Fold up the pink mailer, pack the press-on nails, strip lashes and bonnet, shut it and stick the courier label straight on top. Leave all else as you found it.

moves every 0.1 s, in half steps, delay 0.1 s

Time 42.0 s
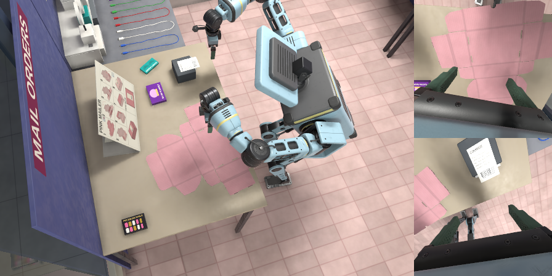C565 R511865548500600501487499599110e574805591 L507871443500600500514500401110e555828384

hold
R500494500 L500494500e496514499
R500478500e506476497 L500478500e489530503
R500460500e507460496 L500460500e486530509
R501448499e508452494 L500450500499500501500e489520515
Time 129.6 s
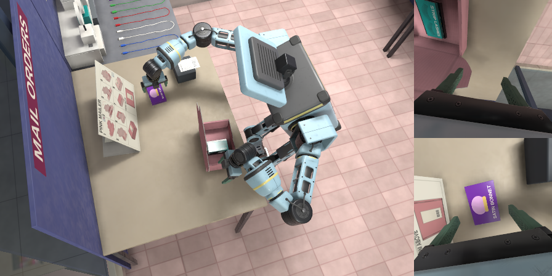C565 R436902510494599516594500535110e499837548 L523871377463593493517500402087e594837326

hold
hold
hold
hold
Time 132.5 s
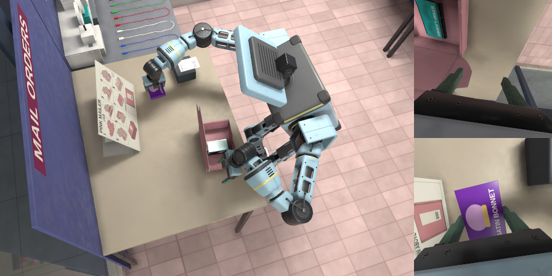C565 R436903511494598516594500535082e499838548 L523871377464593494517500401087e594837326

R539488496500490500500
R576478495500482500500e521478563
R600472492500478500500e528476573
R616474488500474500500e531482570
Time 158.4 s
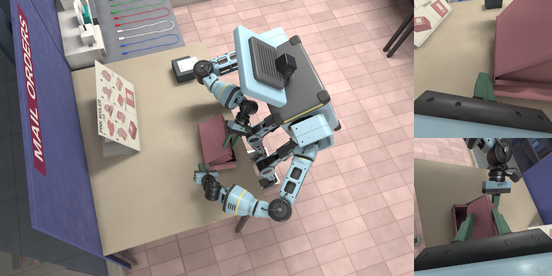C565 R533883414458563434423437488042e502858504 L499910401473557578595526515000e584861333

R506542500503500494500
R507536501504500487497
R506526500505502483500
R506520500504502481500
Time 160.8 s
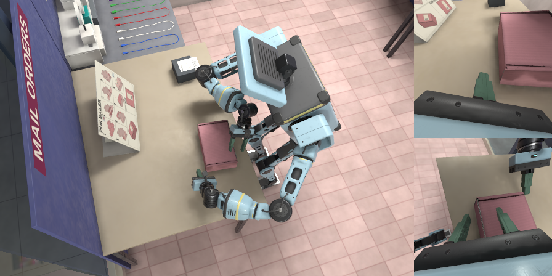C565 R543894416481576438408464485058e505868507 L495909390473558577596524515000e584860332

R430488599503498497500 L430394517491496475500
R428492600503496497500 L431394518488496475500
R431492597506496497500 L433392516488496475500
R431490597506496497500 L437398515489496476500
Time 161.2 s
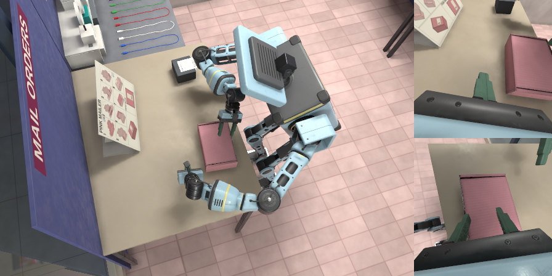C565 R528891437483578440407467482058e500863532 L480886393482567572598508517000e568848339

R431490597504496498500 L462438511494498486500
R431492600504496498500e540460633 L487478505497498494500
R433492599506496497500e550458623
R433490596504498496500e557464608 L500500497
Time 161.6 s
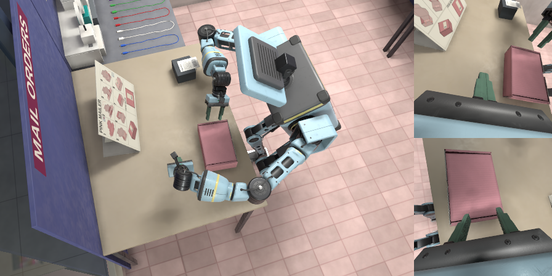C565 R513889458486581442408469478058e506856562 L474875395487571569598500519000e557839347

R431492597504498496500e560468594
R433494599504496498500
R431492600504496498500
R433490599504496498500
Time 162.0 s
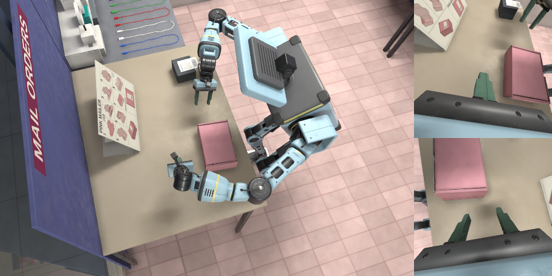C565 R499887479489582444407471475058e519849583 L474875394487571569598500519000e557839347

R433492599506496497500
R437492591
R461494557501498499500
R485498519
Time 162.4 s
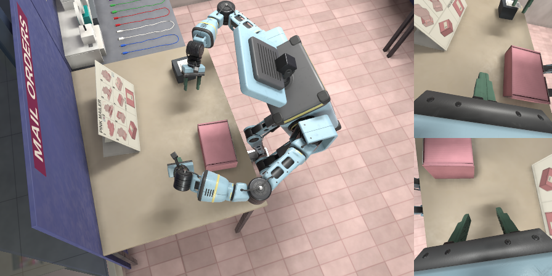C565 R485886499492584446407474473058e530845593 L474875394487571569598500519000e557839347

hold
hold
hold
hold
B497500500
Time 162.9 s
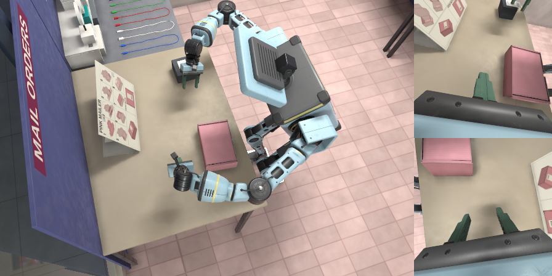C565 R484886500492584446407474472058e530845594 L474875394487571569598500519000e557839347

B486500500
B471500501
R509496503 B456500502
B447500502
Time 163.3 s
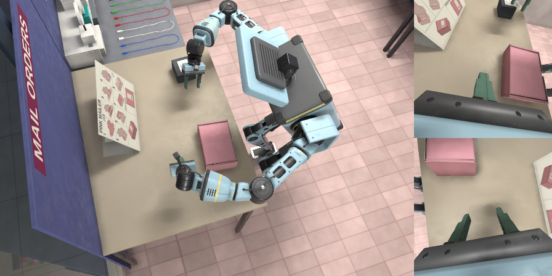C565 R489886501493584447407475472058e536845595 L478876396487571569598499519000e563839349

B441500502
B441500502
B445500502
B454500501
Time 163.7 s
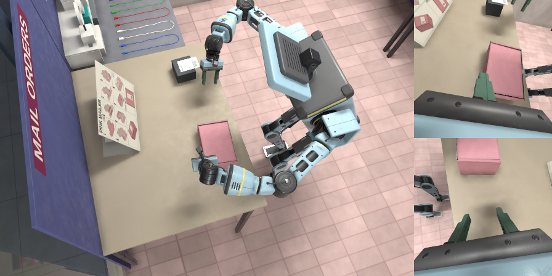C565 R513886508493584446408474472058e558845602 L503875402486571569598500519000e587839356

B466500501
R496502499501500499500 B481500501
hold
hold
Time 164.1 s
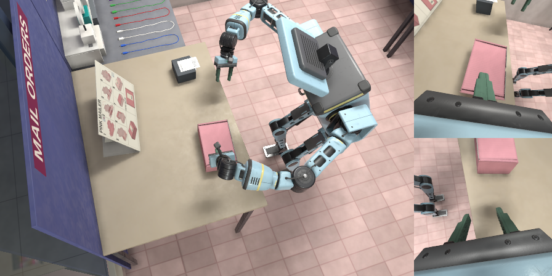C565 R529885512493584447408474471058e573845606 L519875406486571569598500520000e602839360

hold
R500500500
hold
hold
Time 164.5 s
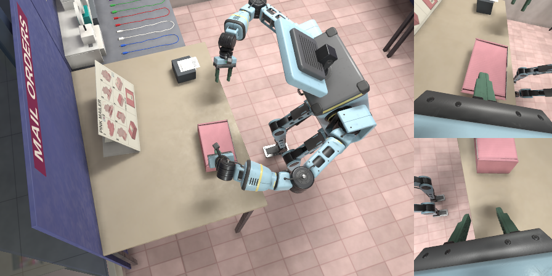C565 R527886511493584447408474471058e572845606 L518875406486571569598500520000e602839360

hold
R470516543501510528495
R442530588503518555491
R437534608505520565500
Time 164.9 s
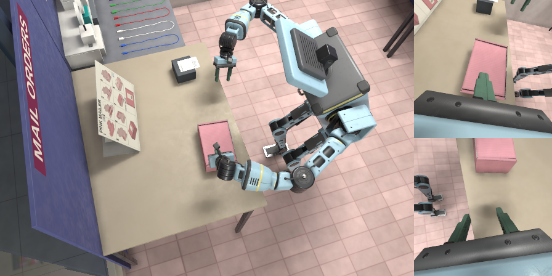C565 R525887514485584447409468474054e575844608 L518876406486571569598500520000e602839360

R441528601505520562495
R450522582505518551500
R461516562504512539500
R468512552504510534500
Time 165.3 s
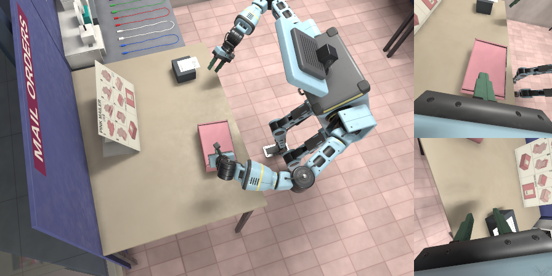C565 R513893535445570455428432483044e592839617 L518875406486571569598500520000e602839360

R471512552503510532500
R473512549501510531496
R476510546501510528500
R476508543502508527500e511510502 Le499500501
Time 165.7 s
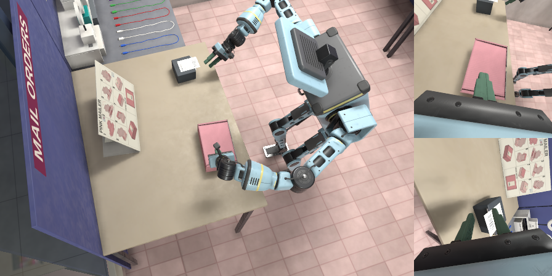C565 R506896546427555461445417486040e597838619 L518875406486571569598500520000e602839360

R475508542502508527500
R475506542502508527500
R480510539502508524500
R488504524501506517500
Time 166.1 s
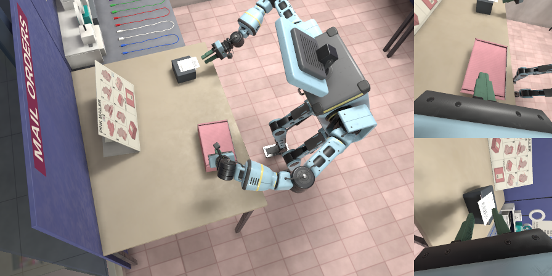C565 R501898555415541466461409488040e599839620 L518875406486571569598500520000e602839360

hold
R499498501
hold
hold
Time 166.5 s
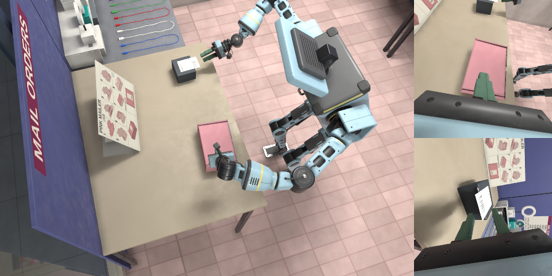C565 R500898558412534468467406489040e598840620 L518875406486571569598500520000e602839360

hold
R484508493500500500496
R470516485
R463520481
R465518484
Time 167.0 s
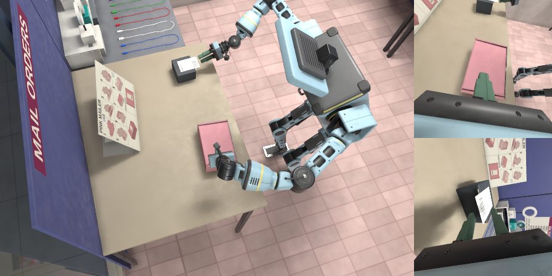C565 R496901557412534468468406488036e595841618 L518875406486571569598500520000e602839360

R478512491
R493504496
R500500500
R500500500500500500464
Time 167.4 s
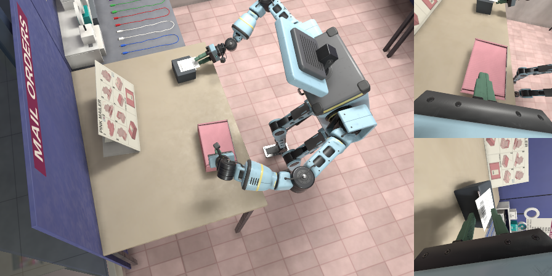C565 R492903555412534468467406489036e589843616 L518875406486571569598500520000e602839360

R500500500
hold
hold
hold
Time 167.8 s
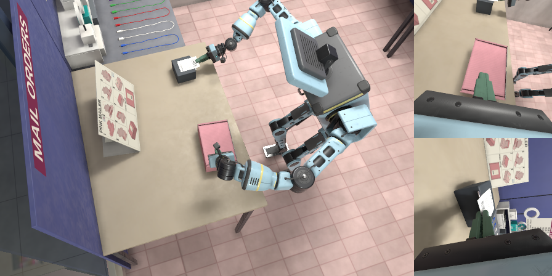C565 R492902555411534468468406489002e589843616 L518875406486571569598500520000e602839360

hold
R504510501
R512504505
R522494509
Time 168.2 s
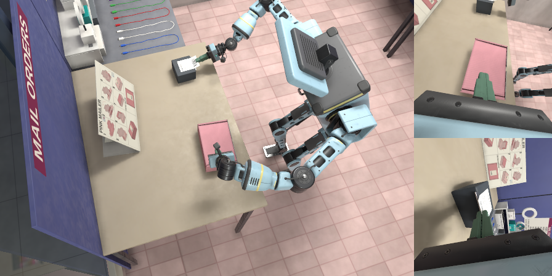C565 R492901555411533468469406489000e590843616 L518875406486571569598500520000e602839360

R533478512
R533462512
R524448509
R519438506
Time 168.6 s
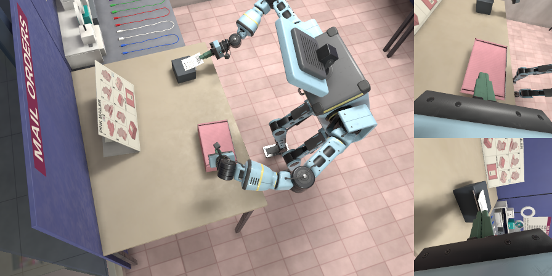C565 R498895557412534468468406489000e596841619 L518875406486571569598500520000e602839360

R514420505
R510412504
R504440501500498500500
R501480499
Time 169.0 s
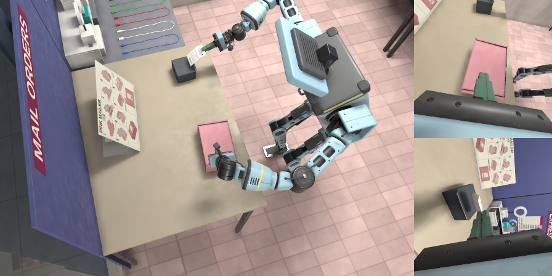C565 R500879558411534468468406489000e605836621 L518875406486571569598500520000e602839360

R499498499
hold
hold
R507502452500502500500
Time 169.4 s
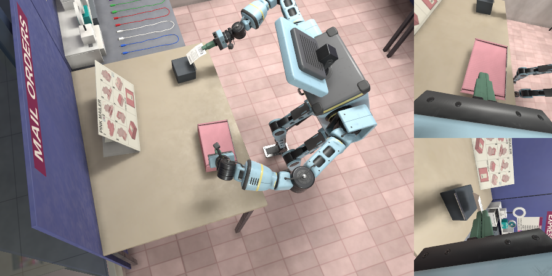C565 R500878558412534468468406488000e606835621 L518875406486571569598500520000e602839360

R514504400500504500500
R518504378500504500500
R520502379500504500500
R521502380500504500500
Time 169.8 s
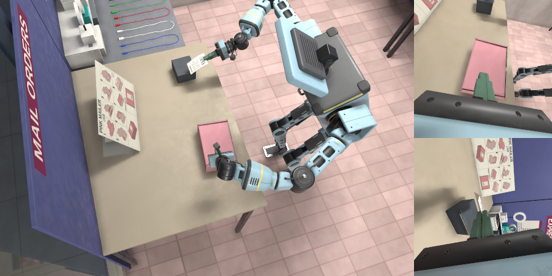C565 R503878538411534470468406489000e595839618 L518875406486571569598500520000e602839360

R523500379500506500500e389542437
R524500380
R524498380500504500500
R524502383500504500500
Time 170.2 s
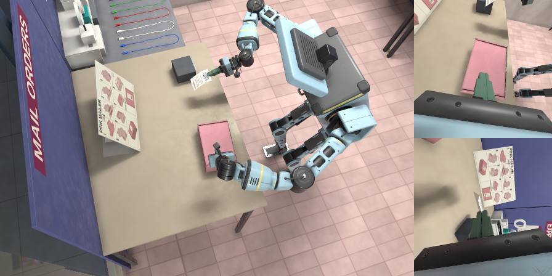C565 R508878512410534473467406490000e572848605 L518875406486571569598500520000e602839360

R526500382500506500500e405540379
R526500382e418532366
R526498382500504500500e433528361
R528500382500504500500e448528356
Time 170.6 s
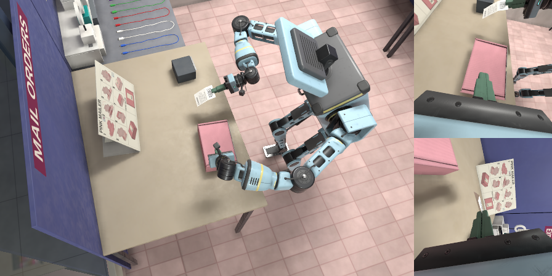C565 R514878487409534476467406491000e552857580 L518875406486571569598500520000e602839360

R531498381500504500500e462522356
R530498380500504500500e477518355
R530498380500504500500e489514359
R530500383500504500500e502510363
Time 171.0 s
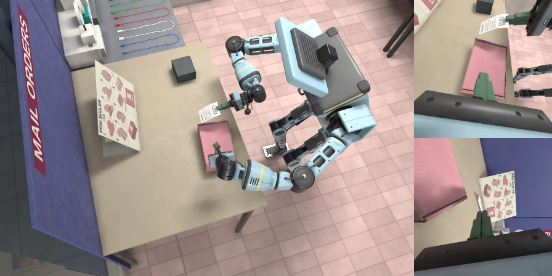C565 R520878461408534479467406492000e543862549 L518875406486571569598500520000e602839360

R530498383500504500500e512506369
R530498383500504500500e523502373
R530498391e530500386
R519498433500502500500e520498431
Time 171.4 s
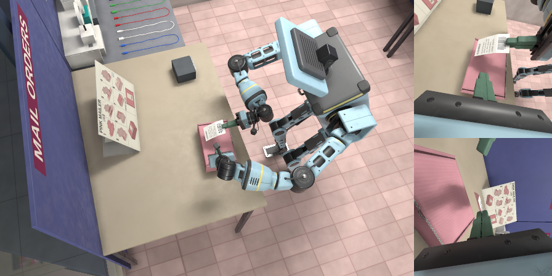C565 R526878436408534482467406493000e546863520 L518875406486571569598500520000e602839360

R506500476
hold
hold
hold
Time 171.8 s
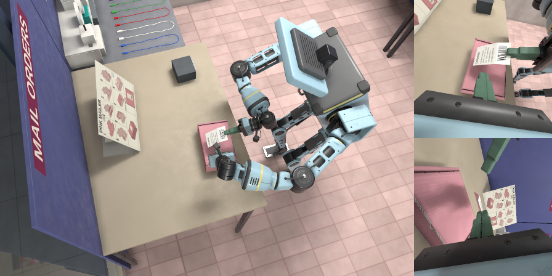C565 R528878430408534483467406494000e549863510 L518875406486571569598500520000e602839360

hold
R496512504
R493526507500498500500
R495542506
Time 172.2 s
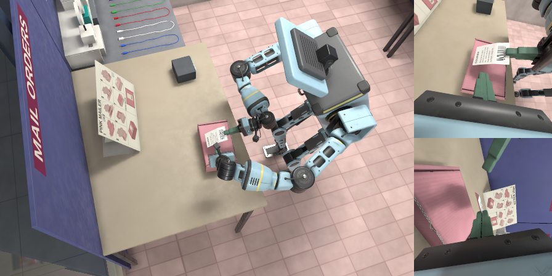C565 R527879431408534482467406493000e549864511 L518875406486571569598500520000e602839360

R500550503
R507546501
R511538502 L499504507
R511532502 L489530539
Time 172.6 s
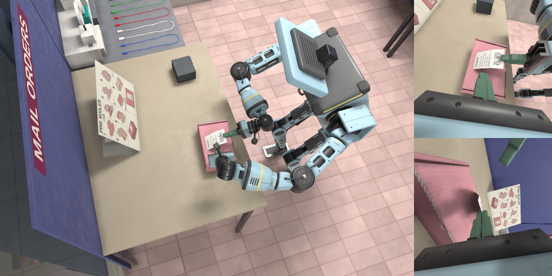C565 R528889431408534482467406493000e550869513 L518875406486571569598500520000e602839360

R511534502 L478558573
R509534503 L476568581
R507532501e507510498 L481564570
R506520500 L488558549501500501500
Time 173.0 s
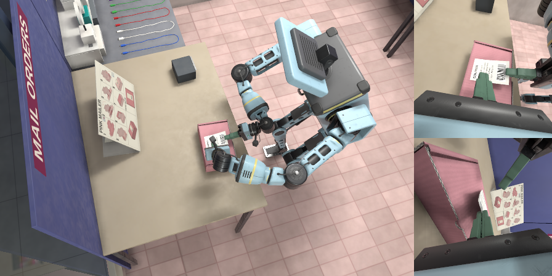C565 R530896432408534482467406493000e552873513 L514887420487571569598500520000e597844365

L491552530
L495546514
R500500500 L497540506500500500500
L500532500
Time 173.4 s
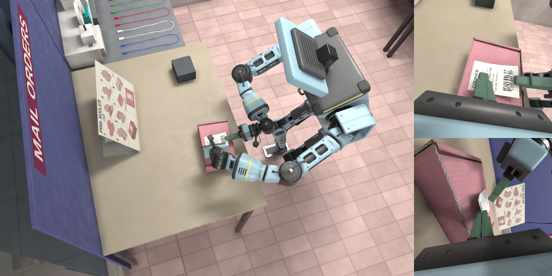C565 R530897432408534482467406493000e552873513 L512898426486571569598500519000e594850370

L501522499
hold
hold
hold
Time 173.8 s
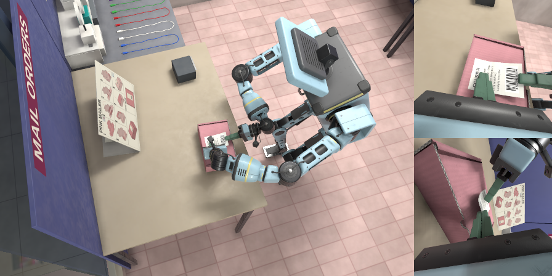C565 R530897432408534482467406493000e552873513 L512900426486570570598501520000e594852371

R500496500500500500514
R504494501
R519490504
R531488507 L503514500
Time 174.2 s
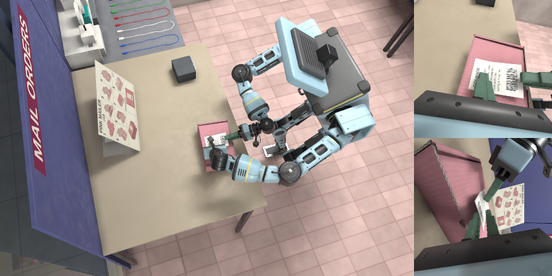C565 R531897432408534482467406493014e552873513 L512900426486570570598501520000e594852371

R531486510
R525488518
R517490538
R509492561 L501512499
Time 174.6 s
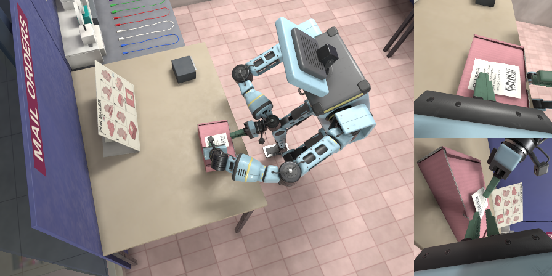C565 R538894435408534481467406493014e552873513 L512900426486570570598501520000e594852371

R503494585e478496567 L501502499
R498496593e480498580 L508494500
R495498564 L533490506
R498498523500502500500 L557494509e537486452
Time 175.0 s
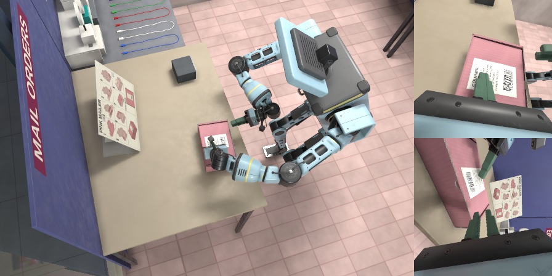C565 R538893453408534481466406493014e548873526 L514899426486571569598500519000e595852370

L547508505
R501500499 L518520501
L501520501
L499516501
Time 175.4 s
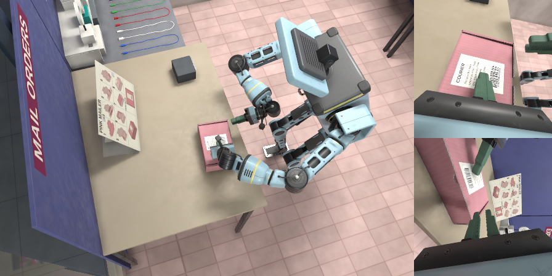C565 R539892454408534482467406493014e548874529 L521900427486570570598500520000e600851363

hold
L501514499
L501504499
L506492500
